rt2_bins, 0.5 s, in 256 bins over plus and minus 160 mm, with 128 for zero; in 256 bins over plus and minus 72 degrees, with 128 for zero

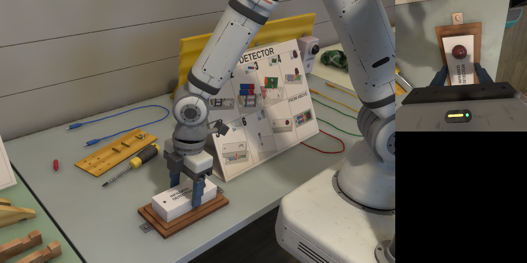R 341 295 47, 1 0 -100, -100 2 0, 66. Base. Camera -181 774 631, 62 -60 -51, -66 -74 6

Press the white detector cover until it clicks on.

0 128 128 141 128 128 128 102 128 128 128
